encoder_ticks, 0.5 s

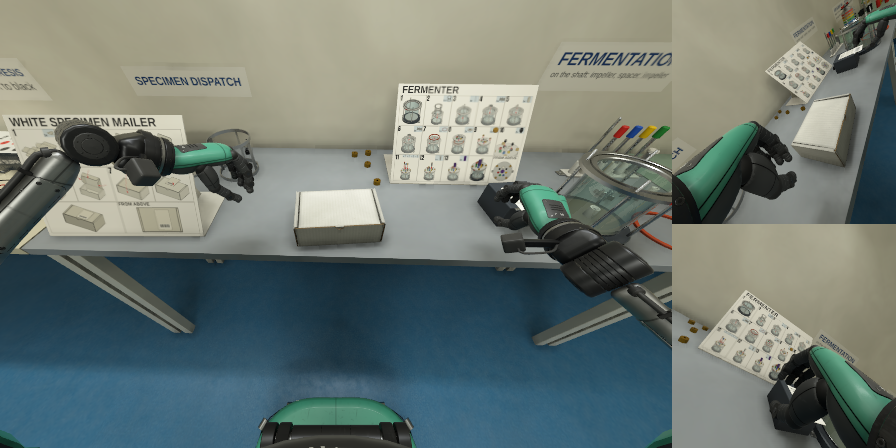R joints -23 53 18 131 0 -37 61, 503 -368 952, 64 -5 -77, 75 -16 64, 32, tips 15 23 124, 21 70 125, 4 70 125, -13 71 122, -28 73 109. L joints 33 58 -15 117 80 -63 -7, 507 195 999, 16 -24 -96, -73 63 -28, 15, tips 15 -31 125, 21 -59 125, 4 -63 125, -12 -59 122, -27 -62 109. Torso joints 244. Base. Head 0 40. Camera 138 0 1295, 68 0 -73, 0 -100 0
1786,2656,2257,3538,2051,1623,2741,32,15,23,124,21,70,125,4,70,125,-13,71,122,-28,73,109,2428,2704,1875,3374,2953,1336,1974,15,15,-31,125,21,-59,125,4,-63,125,-12,-59,122,-27,-62,109,244,0,0,2048,2048,2503

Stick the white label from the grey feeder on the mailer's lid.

1838,2453,2299,3427,1781,1736,2763,31,15,24,124,22,70,125,4,70,125,-13,71,122,-28,73,109,2428,2704,1874,3374,2952,1337,1973,0,15,-42,124,21,-51,126,4,-54,125,-12,-51,122,-27,-53,109,244,0,0,2048,2048,2503
